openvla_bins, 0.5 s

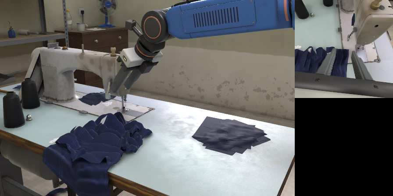R -85 -39 989, -46 57 69, 72 -22 66, 46. Camera 1165, 0 -95 -31

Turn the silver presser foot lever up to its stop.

99 151 169 152 131 153 91
